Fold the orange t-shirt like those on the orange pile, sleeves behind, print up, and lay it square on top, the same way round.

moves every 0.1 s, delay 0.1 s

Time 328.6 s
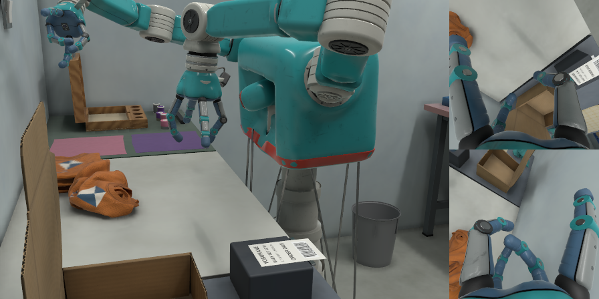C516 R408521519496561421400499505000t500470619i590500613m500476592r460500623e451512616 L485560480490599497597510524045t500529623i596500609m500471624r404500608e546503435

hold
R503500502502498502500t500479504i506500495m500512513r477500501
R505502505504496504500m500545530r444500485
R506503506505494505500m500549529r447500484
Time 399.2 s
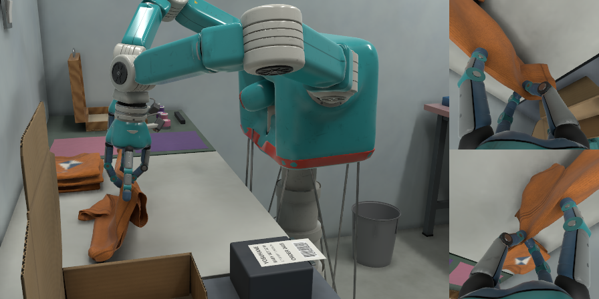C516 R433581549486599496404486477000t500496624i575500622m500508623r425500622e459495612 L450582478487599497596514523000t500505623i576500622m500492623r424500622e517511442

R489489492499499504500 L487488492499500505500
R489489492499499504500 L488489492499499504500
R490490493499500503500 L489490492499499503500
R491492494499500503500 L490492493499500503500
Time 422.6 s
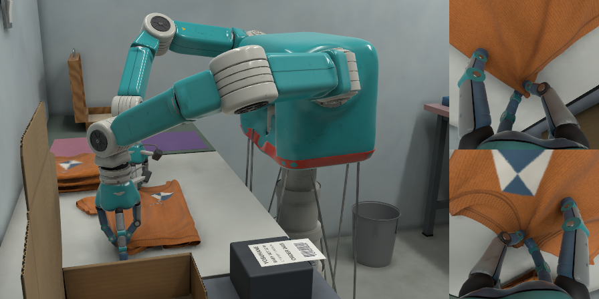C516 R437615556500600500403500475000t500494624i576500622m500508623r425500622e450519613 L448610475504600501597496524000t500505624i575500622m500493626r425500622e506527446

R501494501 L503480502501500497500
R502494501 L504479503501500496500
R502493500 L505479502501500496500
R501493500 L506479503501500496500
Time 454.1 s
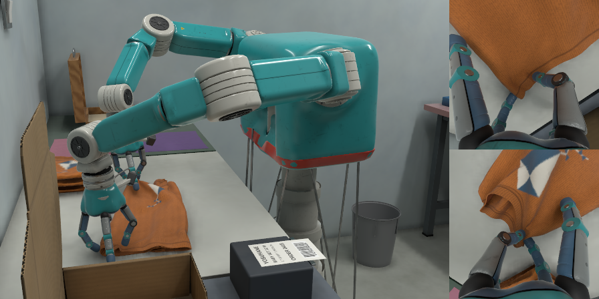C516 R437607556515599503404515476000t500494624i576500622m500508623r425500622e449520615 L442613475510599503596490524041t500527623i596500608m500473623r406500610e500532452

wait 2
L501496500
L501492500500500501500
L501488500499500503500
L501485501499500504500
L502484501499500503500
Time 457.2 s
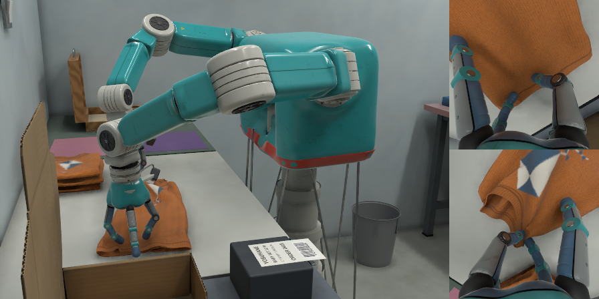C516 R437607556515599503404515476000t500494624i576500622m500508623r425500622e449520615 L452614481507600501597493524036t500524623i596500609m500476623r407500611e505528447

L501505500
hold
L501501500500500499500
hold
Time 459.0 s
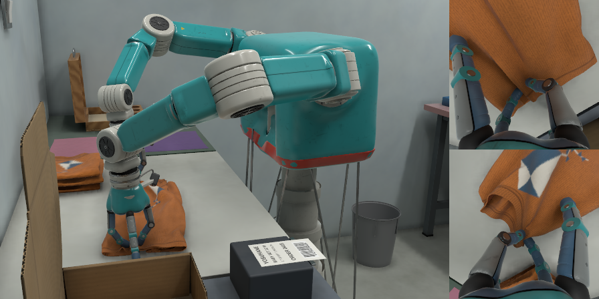C516 R437607556515599503404515476000t500494624i576500622m500508623r425500622e449520615 L452616482507600501597493524010t500511623i596500609m500488622r407500612e504529448

Lt500495500m500504501
Lt500494500m500504501
Lt500494499m500505500
Lt500493499m500502500
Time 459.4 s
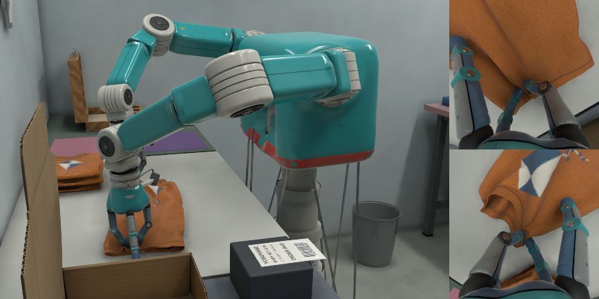C516 R437607556515599503404515476000t500494624i576500622m500508623r425500622e449520615 L452616482507600501597493524003t500508625i596500609m500491624r407500612e504529448

Lt500487493i499500500m500515491r497500498
Lt500477484i497500502m500529478r499500500
Lt500469474i495500504m500539463r503500502
Lt500470475i495500504r506500505
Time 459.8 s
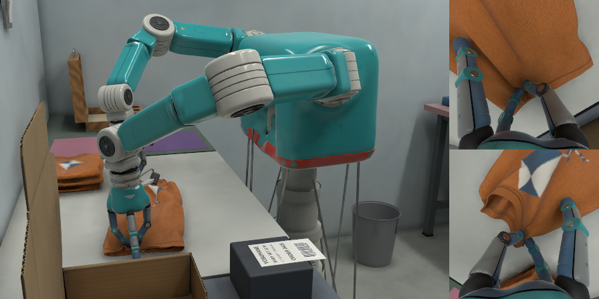C516 R437607556515599503404515476000t500494624i576500622m500508623r425500622e449520615 L452616482507600501597493524000t500506624i592500613m500492623r406500611e504529448

Li496500503m500538465r506500505
Lr504500503
Li498500501
hold
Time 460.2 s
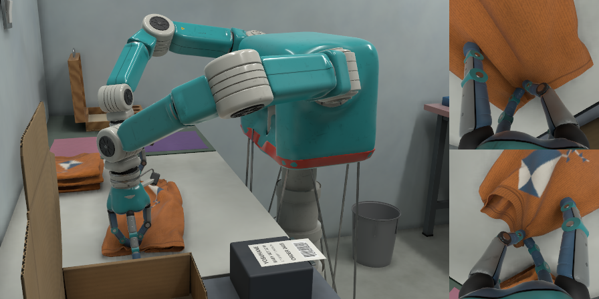C516 R437607556515599503404515476000t500494624i576500622m500508623r425500622e449520615 L452616482507600501597493524000t500506624i585500617m500492623r413500616e504529448

hold
Li502500499r501500501
hold
hold
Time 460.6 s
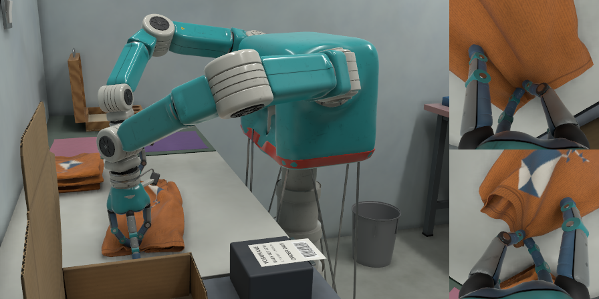C516 R437607556515599503404515476000t500494624i576500622m500508623r425500622e449520615 L452616482507600501597493524000t500506624i582500619m500492623r415500617e504529448

hold
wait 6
R502495501 L502497500501500500500
R504492501499500500500 L502493500
R506489501498500500500 L503490500502500500500
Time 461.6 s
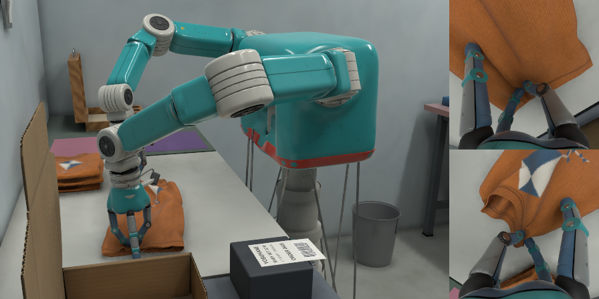C516 R438606556515599503404515476000t500494624i576500622m500508623r425500622e449520615 L453615482507600502597492524000t500506624i585500618m500492623r415500618e505529448

R506488502 L503487500502500500500
R507488502498500499500 L504486500502500500500
R508487502498500499500 L505485500503500500500
R509486503498500499500 L505484500503500500500
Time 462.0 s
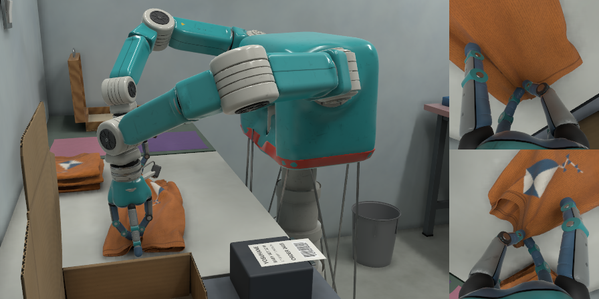C516 R440602557515599501404515475000t500494624i576500622m500508623r425500622e449516618 L454611482507600505597492524000t500506624i585500618m500492623r415500618e507527446

R509485503497500499500e501487508 L506484501503500499500
R510485503497500499500 L507483501503500499500
R510485504498500499500 L508482501503500499500
R511485503498500498500 L508482501503500498500e507489497
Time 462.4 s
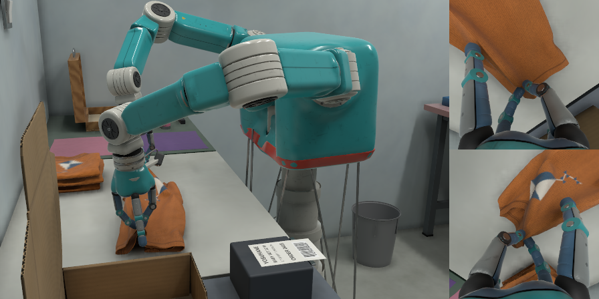C516 R444596558516599497404515475000t500494624i576500622m500508623r425500622e450510622 L456604482508599509597490524000t500506624i585500618m500492623r415500618e510524444

R511486503498500497500 L509483501504499497500
R512486503497500496500 L510483501504499497500
R513486504497500496500 L511484502504499497500
R512486504498499497500 L511484502504500497500
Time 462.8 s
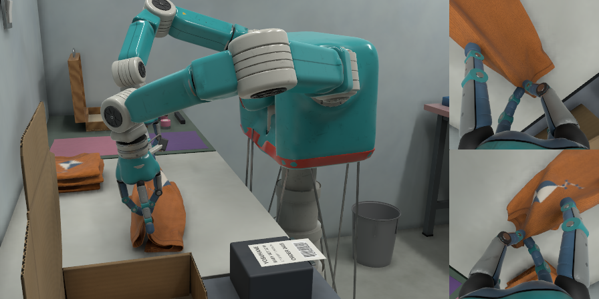C516 R448591559520598493405518474000t500494624i576500622m500508623r425500622e450507627 L460597482512598515596485524000t500506624i585500618m500492623r415500618e514520442

R512487504498499497500 L511485502503500497500
R512488503498500497500 L512486502503499497500
R511489503498500497500 L512486502503499497500
R511490503 L511487502503500497500
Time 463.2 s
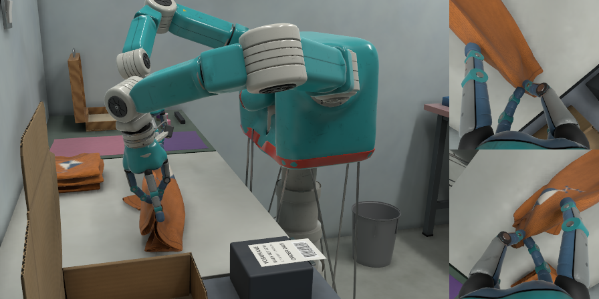C516 R453586560524597490406521473000t500494624i576500622m500508622r425500622e450505631 L464592483515597519595480524000t500506624i585500618m500492623r415500618e518518440

R510491503499500498500 L510489502503500498500
R509492503499500498500 L509491502502499498500
R507494503499500498500 L507492502502499498500
R504496501 L504494501
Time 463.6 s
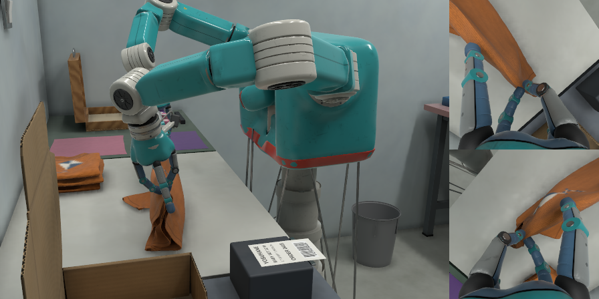C516 R458582561528595488407524472000t500494624i576500622m500508622r425500622e450503634 L469587484519595524594475524000t500506624i585500618m500493623r415500618e521517439

hold
hold
hold
hold
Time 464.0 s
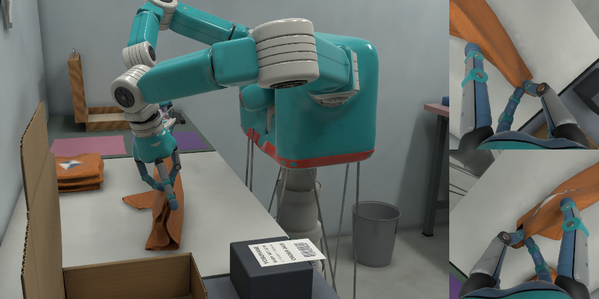C516 R459581561529595488407524472000t500494624i576500622m500507622r425500622e450503635 L470585484520595525594474524000t500506624i585500618m500493623r415500618e522516439

hold
R501501500500499499500 L501502500500500499500
R500504500 L501505500500501498500
R499506500500500498500 L500506500501501497500
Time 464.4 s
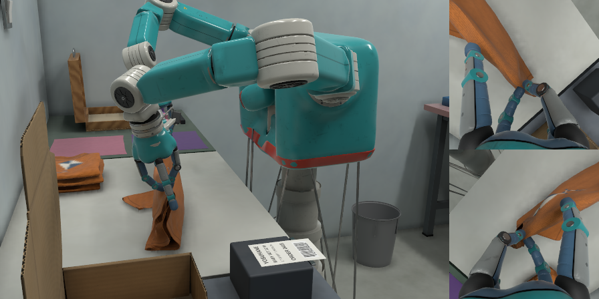C516 R459582561529595488407525471000t500494624i576500622m500507622r425500622e450503634 L470586484521595525594474524000t500506624i585500618m500493623r415500618e521517439

R498506500500500497500 L500506500501500497500
R498506499501499497500 L500507500501500497500
R498508499501499498500 L500508500501501497500
R497509499501500498500e498508496 L499508500501501497500
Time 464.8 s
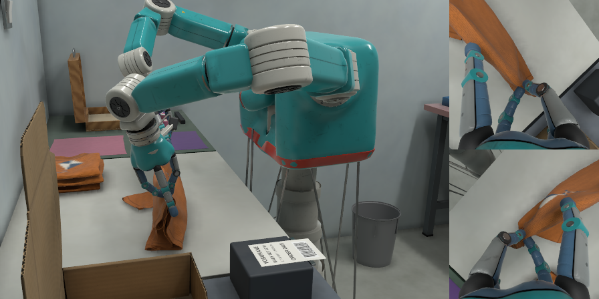C516 R458585561533594489409529471000t500494624i576500622m500507622r425500622e448507633 L470589484525593526592469522000t500506624i585500618m500493623r415500618e519519439

R495509499e499506494 L498508500500501497500
R493509498 L497508499
R492510498 L496508498
R490511498501500500500 L494508498499501500500
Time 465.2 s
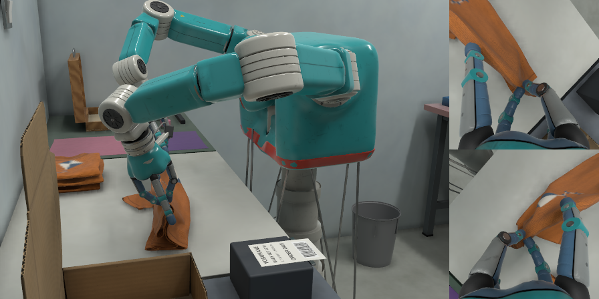C516 R455589561535593490409531471000t500494624i576500622m500507622r425500622e448510631 L468594484529592526591465521000t500506624i585500618m500493623r415500618e516522441

R488511497 L492508498e490502506
R487511496501500500500 L491508498
R488511496 L491507498500501501500
R488510497501500500500 L491508497499501501500
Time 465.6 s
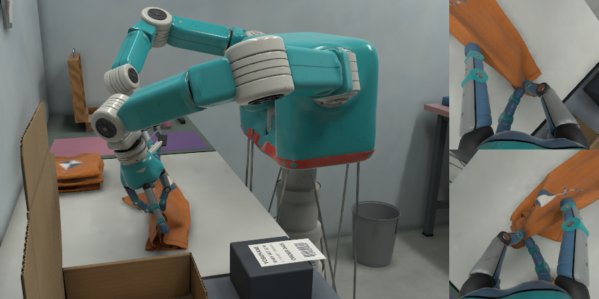C516 R450595559535593491409531471000t500494624i576500622m500507622r425500622e447516628 L465598483530592525591465520000t500506624i585500618m500493623r415500618e512523443

R488510497 L490508498
R488510497501500501500 L490508498499501501500
R488510496 L490508497499501501500
R488509496501500501500 L490507497499501501500
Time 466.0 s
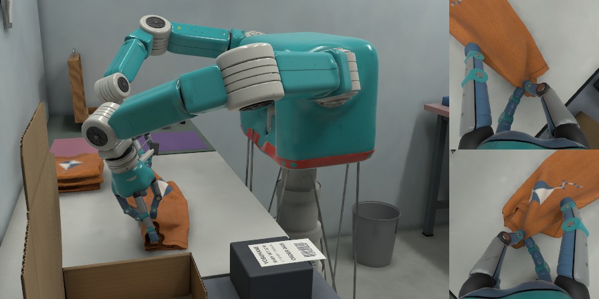C516 R444600558535593492409532472000t500494624i576500622m500507622r425500622e446521625 L460602482529593524592466519000t500506624i585500618m500493623r415500618e508526445

R489509497501500501500 L490506498499501501500
R489508497 L490506498498501501500
R490507497501500501500 L491506497
R490506497501500502500 L491505497499500502500
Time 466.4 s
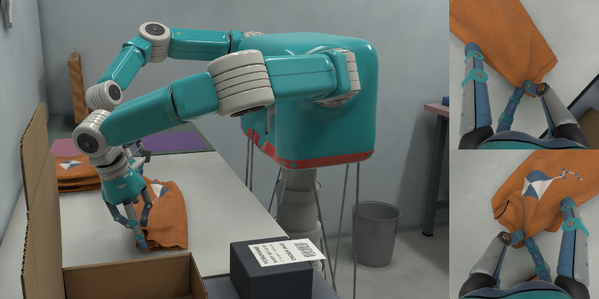C516 R439605557534594494409531472000t500494624i576500622m500507622r425500622e447526621 L455605481528593522593468518000t500506624i585500618m500493623r415500618e505529448

R491506497 L491505498499500502500
R491505498501500502500e503504493 L492504498498500502500
R492505498e503504492 L492504498
R493504498500500502500 L493503498499499501500
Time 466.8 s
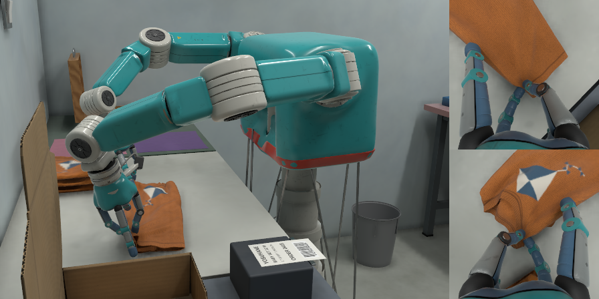C516 R435607556532594495409530473000t500494624i576500622m500507622r425500622e447529618 L452608480527594520593470519000t500506624i585500618m500493623r415500618e502531450

R493504498 L494503498499499501500
R494502498500501501500 L494501499499500502500
R495502499501501501500 L495501499499500501500
L497500499
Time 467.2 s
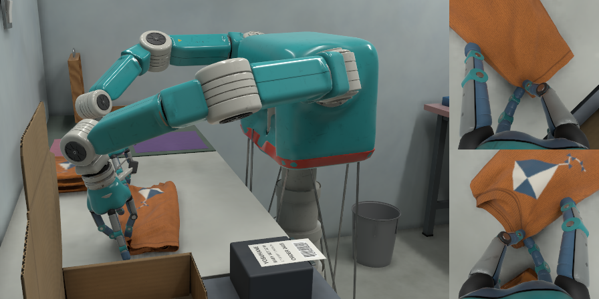C516 R431610555530595495408528473000t500494624i576500622m500507622r425500622e448532615 L448610479525595519594472520000t500506624i585500618m500493623r415500618e500533452

R500499500
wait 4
Rt500529477m500465468r499500500 Lt500471476m500537466
Rt500519485i505500497m500475479r494500497 Lt500482484i503500498m500526478r497500498
Rt500497496i512500494m500499495r486500492 Lt500505496i507500495m500501495r495500496
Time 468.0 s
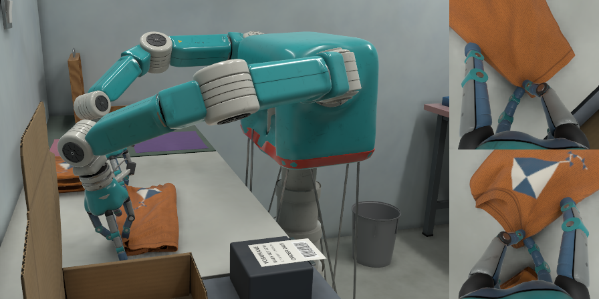C516 R430610554530595496408528474000t500494624i576500622m500507622r425500622e448532614 L447611478525595518594472520000t500506624i585500618m500493623r415500618e500533452

Rt500483499i520500487m500517500r487500492 Lt500522500m500481500r490500492
Rt500479500i516500489m500521502r488500493 Lt500521499i509500492m500476501
Rt500480501m500522503r491500494 Lt500520501m500476503r491500493
Rt500491501m500511502r493500494 Lt500508500m500488501r494500495
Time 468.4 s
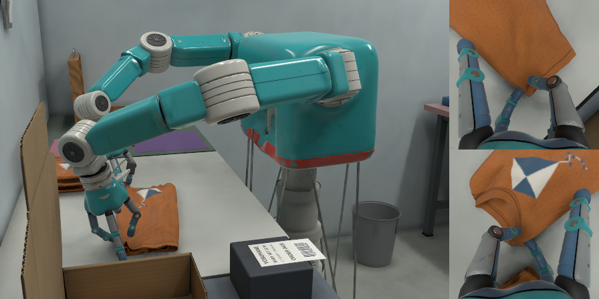C516 R430610554530595496408528474023t500481623i592500612m500517622r412500614e448532615 L447611478524595518594472520027t500522623i591500613m500482622r410500614e500533452

Rt500499500i502500498m500503500r495500496 Lt500502500i506500495m500496500r495500495
Rm500499500 Lr498500498
Rr497500497 Lt500499500i503500497m500501500
Ri503500498r498500498 Li502500498
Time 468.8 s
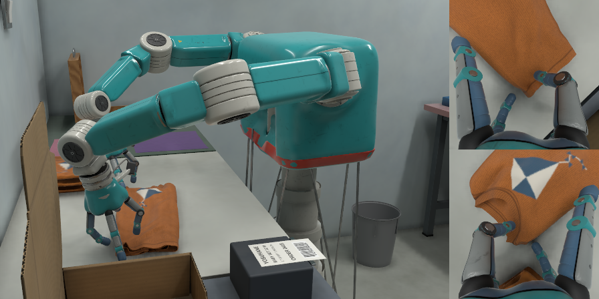C516 R430610554530595496408528474042t500473623i595500610m500528623r406500610e448532615 L447611478524595518594472520046t500530623i595500610m500470623r405500609e500533452

hold
Ri502500498r497500498 Li503500497
hold
Rr498500498
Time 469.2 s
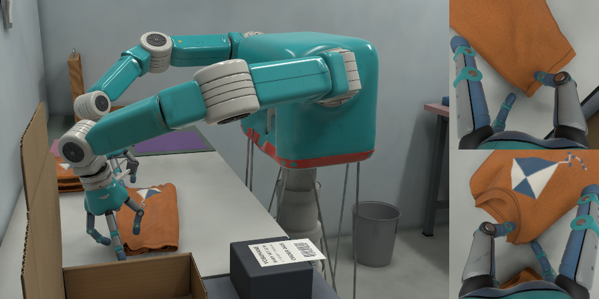C516 R430610554530595496408528474040t500473623i596500609m500527623r405500610e448532615 L447611478524595518594472520045t500529623i594500610m500471623r404500608e500533452

Li502500498
hold
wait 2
R500495500500500501500 L499494500499500501500
R499490499500500502500 L498489499
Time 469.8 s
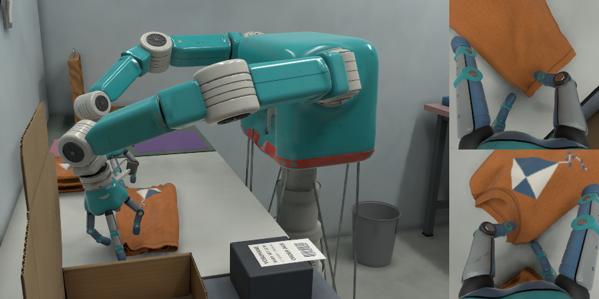C516 R430610554530595496408528474040t500473623i596500608m500527623r404500608e448532615 L447610478524595518594472520045t500529623i594500611m500471623r404500608e500533452

R498486499500500502500 L498485499499500501500
R499485499501500502500 L498484500498500502500
R500484499501499503500 L499482502497501503500
R500482500501498505500 L500481503496502504500
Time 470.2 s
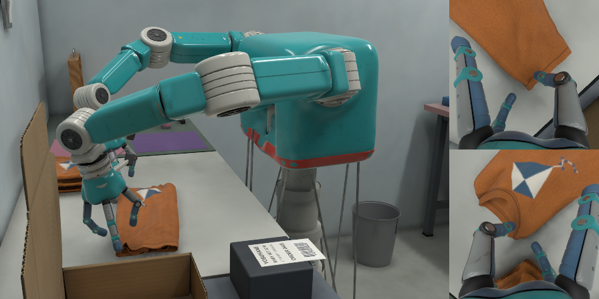C516 R429605554527596497407525474040t500473623i596500608m500527623r404500608e449529615 L445605478522596515595475521045t500529623i594500611m500471623r404500608e500530452

R501481500502497507500 L503481506495503505500
R502482499502496507500e504479497 L505482508495504505500
R503483499502496507500 L507483509496504505500
R503484499501497506500 L508485510496503505500
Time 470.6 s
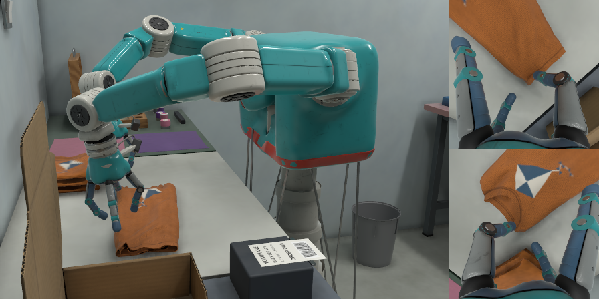C516 R429597553517599500406516470040t500473623i596500608m500527623r404500608e449521615 L446597481515599508597484517045t500529623i594500611m500471623r404500608e502524451

R503487499501497505500 L508487510497502504500
R503489500501498504500 L507490509498502503500
R502493500501499503500 L504494505
L502497502499501500500
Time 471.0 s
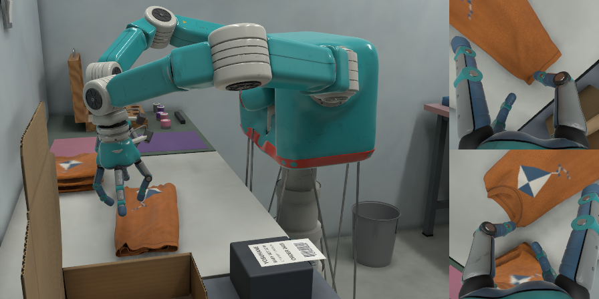C516 R430592553510599502406510466040t500473623i596500608m500527623r404500608e451514614 L449593484510599503598490515045t500529623i594500611m500471623r404500608e505519449

hold
L501499501500500500500
hold
R501498500500499500500t500498500m500502500
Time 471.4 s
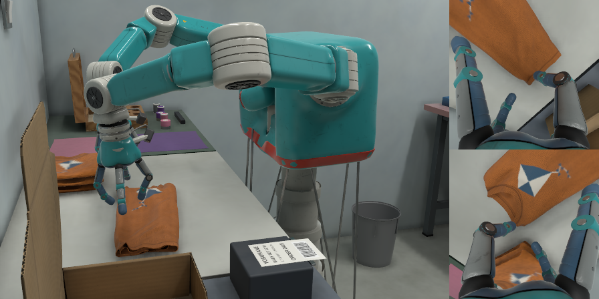C516 R430592553509600503406510466040t500473623i596500608m500527623r404500608e451514614 L449593484510599502598490514045t500529623i594500611m500471623r404500608e505518449

R501498500499497500500 L502498502500502500500e500497501
R501499500499494500500t500498500m500502500 L504498504500504501500e500496501
R501499500499491501500 L506497506500505501500
R501498500500490501500 L506497507500505501500
